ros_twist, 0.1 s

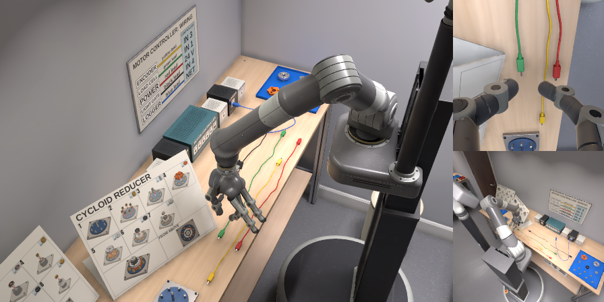R 452 303 111, -1 12 -99, -97 24 4, 24, tips 0 -25 176, 30 119 162, 0 23 178, -30 124 157. Camera 126 1300 1346, 23 -70 -68, -96 -30 -1

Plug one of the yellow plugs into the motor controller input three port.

twist: {linear: {x: -0.015, y: 0.238, z: -0.006}, angular: {x: -0.16, y: -0.05, z: 0.50}}
gripper: {position: 0.025}
thumb: {thumb_x: 0.000, thumb_y: 0.000, thumb_z: 0.000}
index: {index_x: 0.000, index_y: 0.000, index_z: 0.000}
middle: {middle_x: 0.000, middle_y: 0.000, middle_z: 0.000}
ring: {ring_x: 0.000, ring_y: 0.000, ring_z: 0.000}
